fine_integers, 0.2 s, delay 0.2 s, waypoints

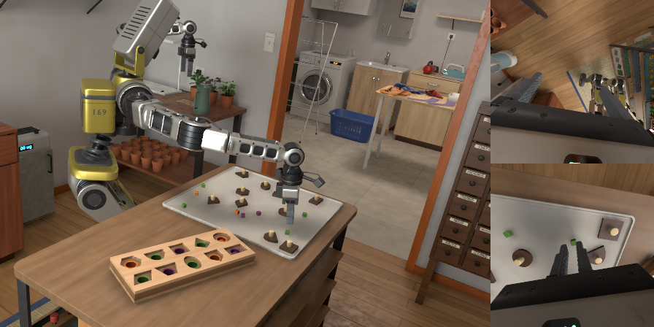R 446 -620 62, 12 -7 -99, -51 -86 0, 17. L 377 437 288, 0 0 -100, 0 -100 0, 110. Base. Camera -205 -1641 690, 39 84 -36, 92 -37 13
44560,-62008,6174,29924,-8188,2044,1675,37745,43734,28843,-31415,3,-12,11000,0,0,0

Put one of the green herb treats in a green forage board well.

44488,-62015,5887,29920,-8137,2079,1675,37727,43735,28847,-31418,0,2,11000,0,0,-3
